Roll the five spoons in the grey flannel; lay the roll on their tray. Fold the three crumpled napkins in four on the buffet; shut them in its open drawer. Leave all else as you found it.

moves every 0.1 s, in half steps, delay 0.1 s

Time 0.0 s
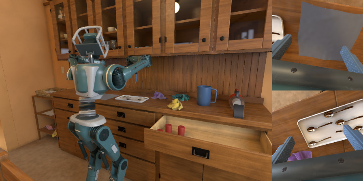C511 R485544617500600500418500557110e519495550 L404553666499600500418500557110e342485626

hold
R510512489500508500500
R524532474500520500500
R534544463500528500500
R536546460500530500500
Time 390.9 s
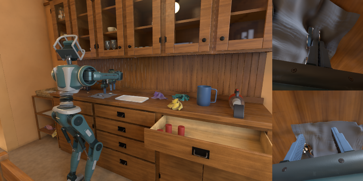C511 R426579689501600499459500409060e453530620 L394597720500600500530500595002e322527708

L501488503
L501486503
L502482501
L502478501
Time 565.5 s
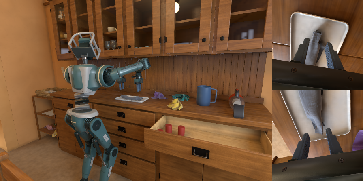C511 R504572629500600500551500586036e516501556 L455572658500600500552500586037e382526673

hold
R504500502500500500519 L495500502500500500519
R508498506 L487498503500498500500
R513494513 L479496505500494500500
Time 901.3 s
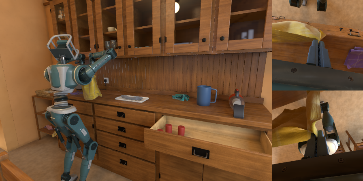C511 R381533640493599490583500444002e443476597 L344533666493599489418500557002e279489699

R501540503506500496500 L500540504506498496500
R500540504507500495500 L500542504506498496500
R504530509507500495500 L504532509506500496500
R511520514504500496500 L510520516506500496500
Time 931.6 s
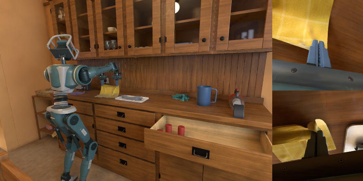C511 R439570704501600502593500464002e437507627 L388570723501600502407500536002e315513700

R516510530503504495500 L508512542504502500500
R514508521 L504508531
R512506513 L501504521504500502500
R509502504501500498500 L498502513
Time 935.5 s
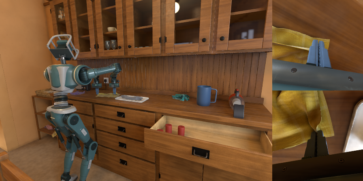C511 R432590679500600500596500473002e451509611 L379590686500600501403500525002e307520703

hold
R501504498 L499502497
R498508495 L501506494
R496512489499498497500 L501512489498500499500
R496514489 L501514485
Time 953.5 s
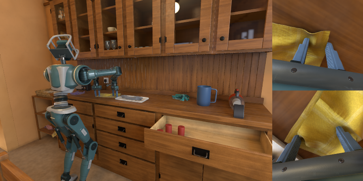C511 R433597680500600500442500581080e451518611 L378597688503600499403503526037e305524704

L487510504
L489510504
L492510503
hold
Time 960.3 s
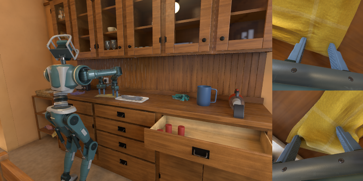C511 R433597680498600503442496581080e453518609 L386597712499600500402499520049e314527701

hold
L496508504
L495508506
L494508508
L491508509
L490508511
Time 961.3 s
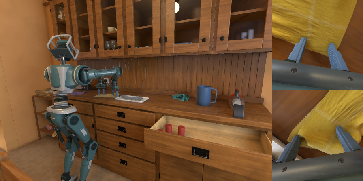C511 R433597680498600504442496581080e453518609 L384597714499600499402500520049e312527701

L490508511
L491510509
L494508508
L495508506
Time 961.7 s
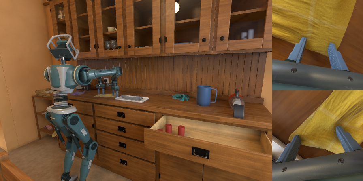C511 R433597680498600504442496581080e453518609 L383597715499600499402500520049e311527702

hold
hold
hold
R502498501497500501500 L496504503
R502492501496500498494 L495498502500500500507
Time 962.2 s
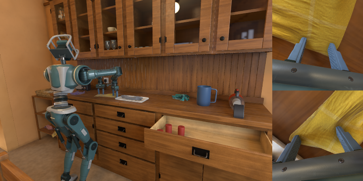C511 R433597680498600504442496581080e453518609 L382597716499600499402500520049e311527702

R499484502496500498500 L496488498
R499480502496500498500 L498482495
R501480507496506498494 L497480483501502498500
R501482512498514499500 L495482470
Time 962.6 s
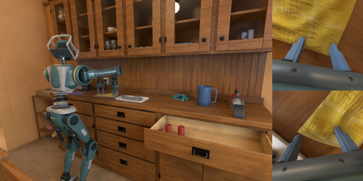C511 R434594680499600501442499582074e452517610 L382595715499600499402500520056e309526703

R500480518500520500494 L493482461500504500500
R501478521500522500500 L494480454500506500500
R501480521500520500494 L496480455
R499484515500518500500 L497484462500504500500
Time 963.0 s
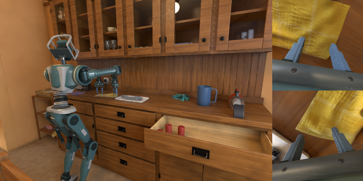C511 R434590683500600500454500589062e450515613 L380591707500600500403500523056e306524704

R500488509500514500500 L497490474e499484502
R501494507500508500500 L499492484e500486500
R500498504 L500496491e500496500
hold
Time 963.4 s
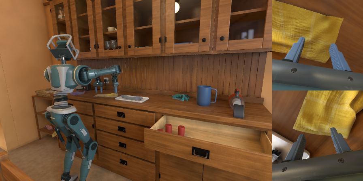C511 R434587686500600500463500593056e449514615 L380588701500600500403500524056e305521704

R500500500
hold
R500500500500500500494 L499500502500500500494
R500500500500506500500
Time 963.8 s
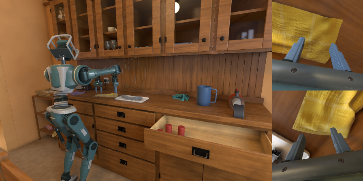C511 R434587686500600500463500593054e449514615 L380588701500600500403500525054e305521704

R501500503500512500494 L501502503
R501500507500520500500 L504502506500502500500
R500500509500528500494 L504502506
R499500511500534500500 L503500508
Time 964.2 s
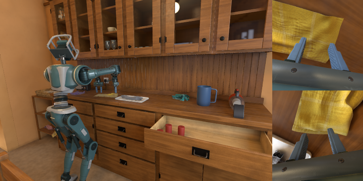C511 R434587687500600500474500597040e449514615 L380588702500600500403500525050e306521704

R499500511500536500494 L503500508
R499502511500536500500 L504500509
R501500512500538500494 L504502509500502500500
R501500512500538500500 L504502509
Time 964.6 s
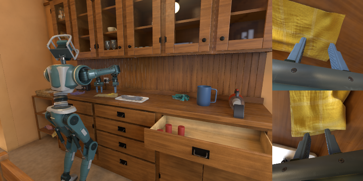C511 R434587689500600500501500600028e447514617 L381588704500600500403500526050e306522704

R501500512500538500494 L503502508
R501500512500538500500e491492509 L504500509
R501500512500538500494 L504500509500502500500
R501498512500536500500 L504500509
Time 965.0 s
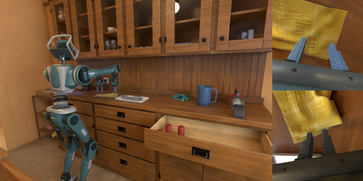C511 R434587692499600500530500595016e445514619 L382589706500600500404500526050e307522703

R499500511500536500500 L504502511
R501500512500538500500 L503502508
R501500512500538500500 L503500508
R499500511500536500500 L504500509502502501500
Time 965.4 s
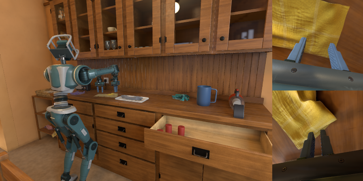C511 R434587695499600500556500583014e444513622 L382589708500600500404500527050e308523703

R499500511500536500500 L504500509
R501500512500538500500 L504500509500502500500
R501500512498538499500 L504502511
R501502512498538499500 L502502510
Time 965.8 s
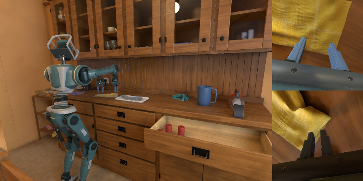C511 R434587697500600500577500564014e442514624 L383589710500600500404500528050e309523703

R499502511500538500500 L503502508
R498504513502538501500 L504502509
R498504513500536500500 L504504509500502500500
R498504513500536500500 L503504508
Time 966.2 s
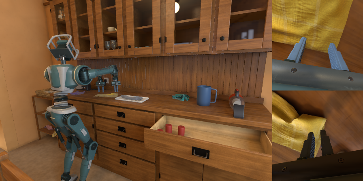C511 R434587700499600500592500540014e440514626 L384589712500600500404500529050e310523702

R498502513501538498500 L504504506
R498502513501538498500 L505504507
R500504513500536500500 L504504509
R500504513500536500500 L502504510500502500500
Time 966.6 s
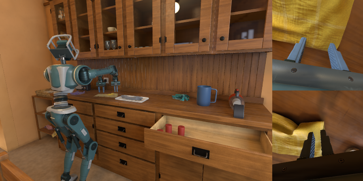C511 R434588702500600500599500513014e437515629 L385590713500600500404500529050e312524702

R499504511500534500500 L503504508
R498508508500526500500 L502506505
R498512504500516500500 L503508504
R499516502 L501510503
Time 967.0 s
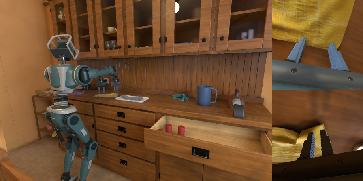C511 R434589704500600500600500490014e435517631 L385592715500600500405500530050e312525701

R502520501 L500512500
R500522500500500500500 L500516500
R500522500 L500516500
R500518500 L500512500
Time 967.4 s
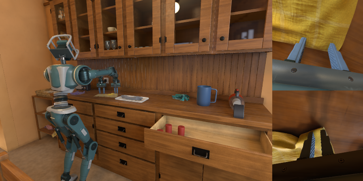C511 R434593704500600500599500489014e434519632 L385594715500600500405500530050e313526701

R500514500 L500508500
R500508500 L500504500
L500502500
hold
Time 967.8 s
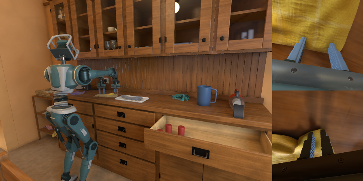C511 R434596704500600500599500489014e434521632 L385596715500600500405500530050e313527701

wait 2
R500502500 L500502500
R500504500 L500504500
R500506500 L500504500
L500504500
R500504500 L500504500
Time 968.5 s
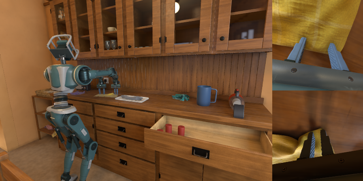C511 R434597704500600500599500489014e434521632 L385597715500600500405500530050e313528701

R500506500 L500506500
R502506501 L500506500
R503506499500502500500 L500506500
R505508498500504500500
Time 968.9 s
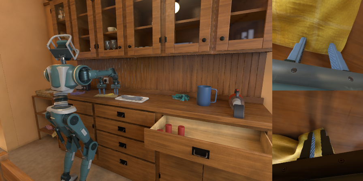C511 R434597704500600500599500489014e434521632 L385597715500600500405500530050e313528701

R508506497500504500500
R510506494500506500500
R513506493500508500500
R514506494497508501500
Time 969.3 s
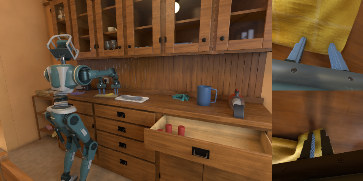C511 R435597704500600501599500486014e434521632 L385597715500600500405499530050e313528701

R514506494497508501500
R513506493500508500500
R513506493500508500500
R512506495500506500500
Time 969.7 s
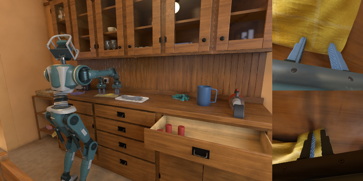C511 R437597703500600500598500480014e436521631 L385597715500600500405499530050e313528701

R509506496500506500500
R509506496
hold
hold
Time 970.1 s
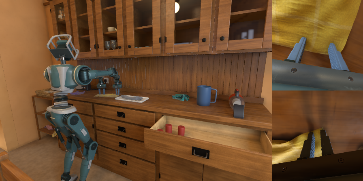C511 R439597702500600500597500476014e437521630 L385597715500600500405499530050e313528701

hold
R501506498
R499506497500502500500 L498504499
R498506495 L496506500
R496506494498502499500 L494506499500502500500
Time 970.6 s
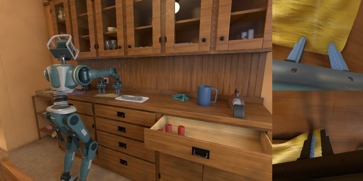C511 R439597702500600501597500475014e437521629 L385597715500600500405499530050e313528701

R495508493497502501500 L491506500
R491506491499504502500 L489506499500502500500
R489506490 L488506501500502500500
R489506490500504500497 L487506500500504500500
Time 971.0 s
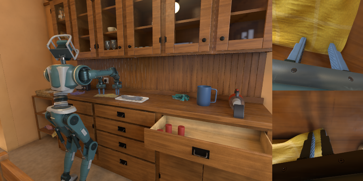C511 R438597700500600500596500473014e438520628 L384597715500600501405499532050e312528702

R488506487500504500509 L487506500
R488506487499504502510 L487506500500502500500
R491506491497504501500 L487506500498502499500
R493506492498504499494 L488506501498502499500
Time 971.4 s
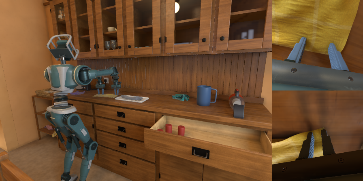C511 R435597698500600501596500470022e440519627 L382597714500600501406500534050e309528703

R495506493 L490506502500502500500
R498506495 L493506501
R497506496499500502497 L495506502
R499506497
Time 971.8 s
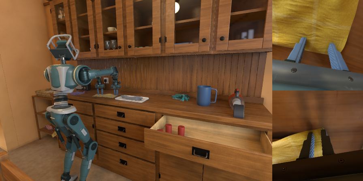C511 R434597697501600500595500469016e440518626 L380597714500600501406500535050e307528703

hold
hold
R499500497500498500540 L497500501499504502506
R499494497500494500540 L497494501499508502500
R500482500500490500538 L500482500498510499500
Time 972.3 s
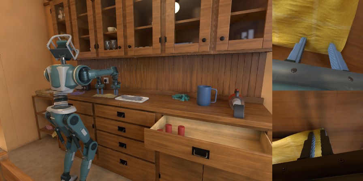C511 R434597697500600500595500469017e440518626 L380597714500600501407499536053e307528703

R500472500500484500500 L500472500498516499500
R498476495500476500500 L501476503500522500500
R496488489499472502500 L501488503500528500500
R496494487500468500500 L503494504500534500500
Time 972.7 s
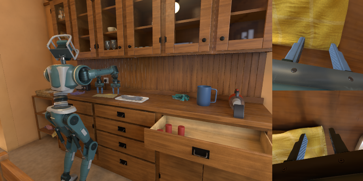C511 R434593696500600500598500481053e441516625 L380593715500600500412500547056e306526703

R494494486500464500500 L504496506500536500500
R492494485500460500500 L504496506500538500500
R494496486500462500500 L502496505500538500500
R492498485500462500500 L503496504500538500500e503492499
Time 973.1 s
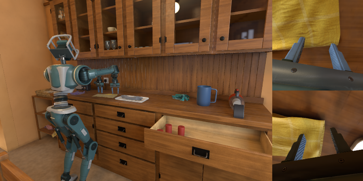C511 R432591693500600500600500508055e444515622 L380591716500600500427500569056e307526703

R493496483500462500500 L504496504500540500500
R495496484500462500500 L504496506500540500500
R493496483500462500500 L502496505500538500500
R493496483500460500500 L502496505500538500500
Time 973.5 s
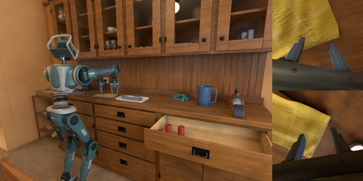C511 R431591690500600500593500536055e446514619 L381590717500600499450500587056e308525703

R493496483500460500500 L504496506500538500500
R492496485500462500500 L504496506500538500500
R494496486498464499500 L504496506500538500500
R495496484498462499500 L502496505500538500500
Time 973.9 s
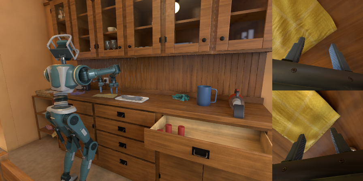C511 R429590686500600500579500562055e448513616 L382590718500600499477501597056e309525703

R493496483500462500500e505490489 L503496504500538500500e502492496
R493496483499462502500 L502496505500538500500
R493496483499462502500 L504496506501538498500
R492496485500462500500 L504496506501538498500
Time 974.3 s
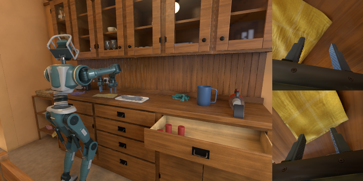C511 R428589683500600500558500581055e449512614 L382589719499600499506501600056e310524702

R494496486500464500500 L502496505500536500500
R496498491500478500500 L501498503500522500500
R499500497 L502500501500508500500
R500500500 L500500500
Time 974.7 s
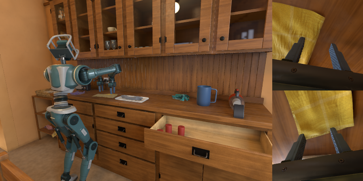C511 R427588680500600500537500593055e450512612 L383588720500600499530501595056e310524702

hold
R498500499500498500500 L500500500500502500500
R493496496500484500500 L505498498502514501500
R486494493500470500500 L511494496502528501500
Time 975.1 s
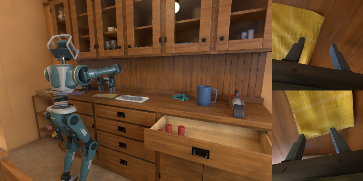C511 R426588680500600500536500593055e450512612 L383588720500600499531501595056e310524702

R482496491500462500500 L513494496502536501500
R481498493500460500500 L513498497500538500500
R479500492500460500500 L513502496500538500500e512496495
R479500494500462500500 L515502496500538500500
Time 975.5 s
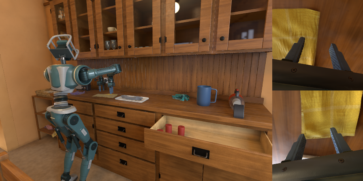C511 R423587678500600500511500599055e451511612 L385587719499600500553500585056e313524701

R479500494500462500500 L515498496500538500500
R479500492500462500500 L513500497500536500500
R478500491500462500500 L513500497500536500500
R479500492500462500500 L513500496500538500500
